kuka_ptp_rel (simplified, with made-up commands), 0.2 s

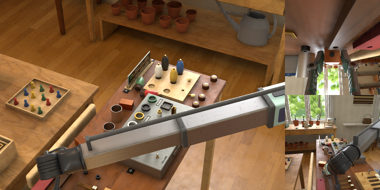R joints -42 84 256 281 -41 -104 -66, 829 506 20, 18 -69 -71, 97 25 0, 39. Torso joints 637. Base. Camera 132 1300 1204, 36 -67 -65, -89 -46 -1

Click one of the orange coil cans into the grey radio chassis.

GRIP(0.0)
